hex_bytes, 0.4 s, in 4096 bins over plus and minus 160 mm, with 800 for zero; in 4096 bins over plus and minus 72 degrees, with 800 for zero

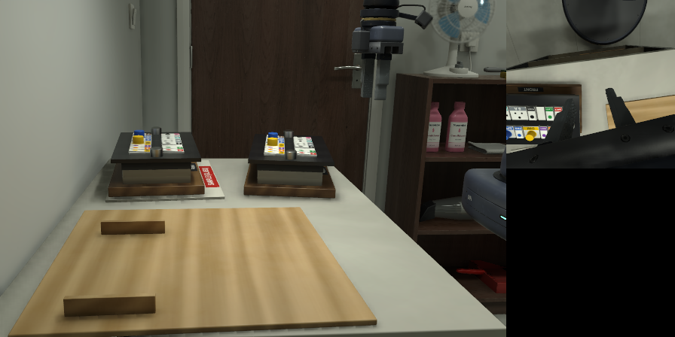R 232 84 1001, 0 100 -1, 26 -1 -97, 45. Base. Camera 308, 1 23 97, 100 -2 0

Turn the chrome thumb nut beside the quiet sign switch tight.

done
